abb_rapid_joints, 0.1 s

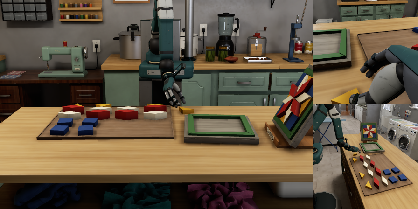R joints -13 30 143 -46 55, 503 140 54, 30 57 -76, 88 -47 0, 47, tips 15 16 125, 24 78 125, 7 78 125. Torso joints 653. Base. Camera 2130 186 506, -96 -9 -27, -9 100 -1
MoveAbsJ [-13.0,30.2,143.0,-45.8,54.9], vmax, fine, tool0;
g_MoveTo 46.9;
Set_thumb [15.4,15.8,124.6];
Set_index [23.7,77.5,125.2];
Set_middle [6.7,77.9,125.0];
Set_torso [652.6];
Set_base [0.0,0.0,0.0];

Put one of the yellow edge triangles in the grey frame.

MoveAbsJ [-13.8,31.1,142.9,-46.6,54.7], vmax, fine, tool0;
Set_thumb [15.5,15.9,124.6];
Set_index [23.3,77.4,125.1];
Set_middle [6.5,77.2,125.9];
